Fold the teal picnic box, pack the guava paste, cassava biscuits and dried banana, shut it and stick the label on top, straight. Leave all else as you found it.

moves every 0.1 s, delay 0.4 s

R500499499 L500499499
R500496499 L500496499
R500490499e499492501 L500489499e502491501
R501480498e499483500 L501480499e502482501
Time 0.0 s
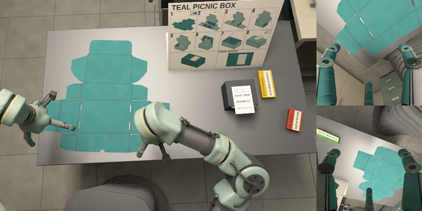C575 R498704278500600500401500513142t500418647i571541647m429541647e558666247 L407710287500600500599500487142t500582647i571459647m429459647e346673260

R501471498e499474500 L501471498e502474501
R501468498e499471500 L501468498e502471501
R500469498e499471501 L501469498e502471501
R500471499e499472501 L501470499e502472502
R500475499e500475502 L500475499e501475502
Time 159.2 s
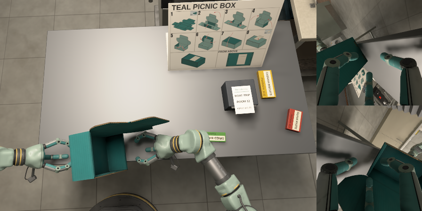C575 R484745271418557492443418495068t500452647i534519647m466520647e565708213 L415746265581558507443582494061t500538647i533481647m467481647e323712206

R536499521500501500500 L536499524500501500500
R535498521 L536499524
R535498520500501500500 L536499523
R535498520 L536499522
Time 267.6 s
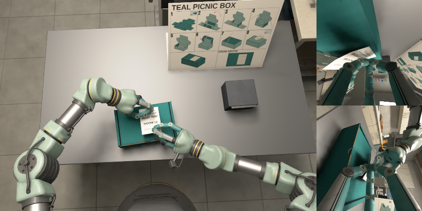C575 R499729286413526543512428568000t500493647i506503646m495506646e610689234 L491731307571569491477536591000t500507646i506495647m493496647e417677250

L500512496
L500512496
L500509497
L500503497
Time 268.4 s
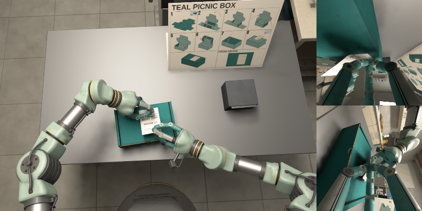C575 R499729286414526543512428568000t500493647i506503646m495505646e610689234 L492735306572569491477536591000t500505645i506494647m493495647e418680249

R499498501 L502498481t500471478
R499498501 L501504482m536521464
R499498502 L502511486i464523463
R499499502t500505497i492496495m506495496 L501515491t500470478i464524463
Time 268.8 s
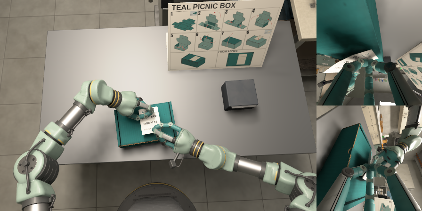C575 R499729287413526543512428568000t500493647i506503646m495505646e610689234 L492732304571569491477536591000t500504645i504495646m494496646e415679248

R499499502t500502499i497498499m502498499 L501512495t500476483i469520471m531518472
Rt500499500i501499500m500501500 L500509496t500482487i476516479m525515480
Rt500498500i502500500m499503500 Lt500488492i484513487m518511487
Rt500498499i502500499m499502500 Lt500479485i473519475m529517475
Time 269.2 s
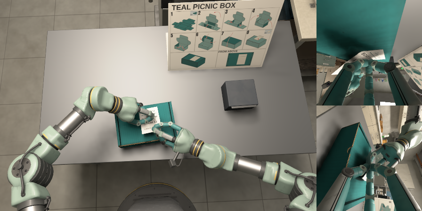C575 R499730287414526543512428568000t500492647i506504646m494504646e610689234 L493735300572569491477536591000t500504645i503495646m494496646e412681247

Rt500500499 Lt500472478i466524463m536521464
Lt500475482i469522470m533519470
Lt500479486i473520476m529516476
Rt500497499i503501500m497502500 Lt500482489i477518481m525514481
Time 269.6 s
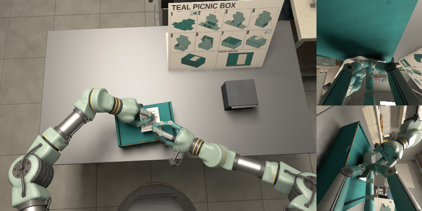C575 R499730288414526543512428568005t500488648i508505647m493506646e609689234 L493735300572569491477536591000t500504645i503494646m493496646e412681246

Ri504502500m496501500 Lt500486492i482515486m520511486
Rm496501501 Lt500489496i486513491m516509491
Rt500500499m497500501 Lt500494498i491510495m511506495
Lt500495498i493509495m509505495
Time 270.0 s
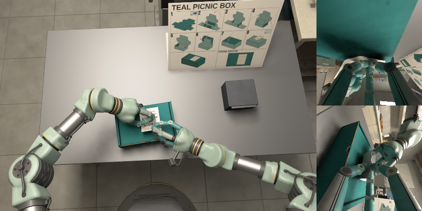C575 R499729288414526543512428568006t500487647i509505646m492507646e609689234 L493735300572569491477536591000t500503645i502494646m493496646e412681246

Lt500495498
R500498498m499500500
R501497491t500502499
R502497484 Li492510495
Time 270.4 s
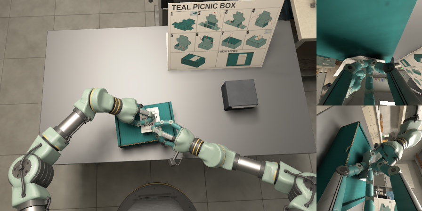C575 R499729288414526543512428568013t500484647i513507646m489507647e609689234 L492735300572569491477536591000t500503646i503493647m492495648e412681246

R503496477
R504496474t500503499 Lm511507494
R504496472 Lt500495497i493512493m512508493
R504496473 Li491513493m512508493
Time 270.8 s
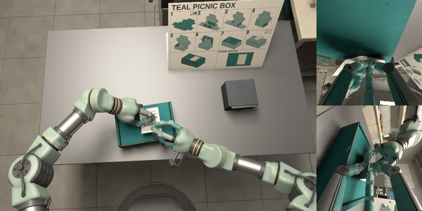C575 R499729286414526543512428568014t500484647i513507646m488507647e610689234 L492735300572569491477536591000t500503646i502492647m491495648e412681246

R502496478t500502499 Lt500496497i489514491m514510492
Lt500494497i488515491m515511491
Li487516490m516511490
Lt500493496i486516489m517512489
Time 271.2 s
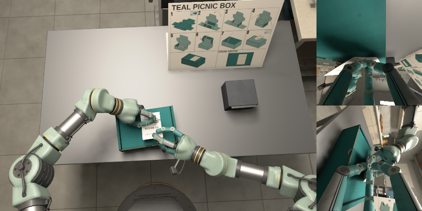C575 R500729279414526544512428568013t500486647i513507646m488507647e613687232 L493735299572569490478536590000t500500644i503490648m492493648e412682246

R500498495 Lt500492495i485517488m518512488
Rt500499500 Lt500491495i483517487m519513487
R500499500t500495501i503502501m497502500 Lt500490494i482518486m520513486
R500498500t500495501 Lt500489493i482518485m521514485
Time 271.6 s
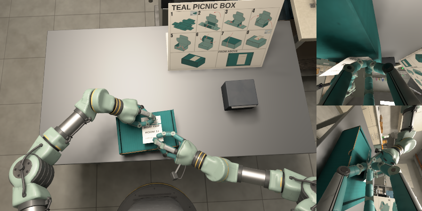C575 R500728276414526543512428568012t500487646i513507646m488507647e614687231 L493735299572569491477536590000t500500644i503490648m492494648e412682246

R499497499t500493500i506504500m494504500 Li481519484m522514484
R499496498t500495500m495503500 Lt500488493i480519483m523515484
R500494496t500495500i504503500m495502500 Lt500487492i479520482m524515482
R501491492 Li478520481m525516482
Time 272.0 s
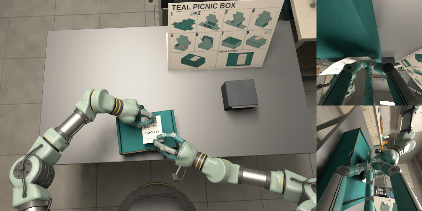C575 R501728276413526543512428568018t500483647i515508647m485509647e614687231 L493735299572569491477536591000t500500644i503491648m492494648e413682246

R501489488t500498500i502501500m498501500 Lt500486491i477521480m526516481
R501487485 Lt500485490i476521479m527517479
R511488487t500496500i504502500m497502500 L498503499i476522477m527517478
R527489493m497502500 L498500499t500484489i475522477m528518477
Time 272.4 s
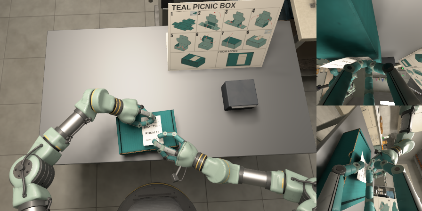C575 R501727275414526543512428568029t500477647i519511647m480511647e615686231 L493735299572569491477536591000t500500644i503491648m492494648e413682246

R543490499t500494500i505503500m495503500 L498496499t500483488i474523475m529518476
R552491502 L498493499t500482487i473523474m530518475
R555491502t500494500i505503500m495503500 L499490499t500481487m531518474
R556491502t500496500 L500487498t500479486i472523473m531518473
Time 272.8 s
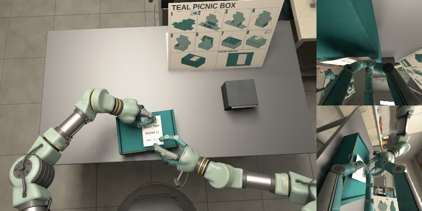C575 R504723271414526543512428568036t500474647i522513647m478513647e618683229 L493735299572569491477536591000t500500644i502491647m492494648e413682246

R548493501m497502500 L499488498t500481487i474521476m529516476
R531495500 Lt500487491i481517484m522512484
L499495499t500494496i489512491m514507491
Lt500500499i497507497m506502497
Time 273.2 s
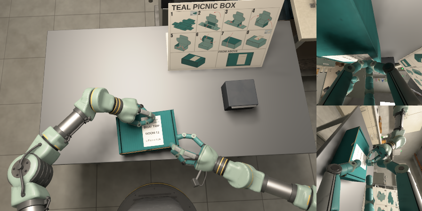C575 R521721272413526543512428568047t500468647i527516647m473516647e629682212 L493733299571569491477536590000t500502645i502492647m492496647e411680247

Lt500500499i498505497m505501497
Li497505497
R502497499t500496500i504502500m496502500 L500499496
R514491498t500490500i509505500m491505500 L503499483500501500500
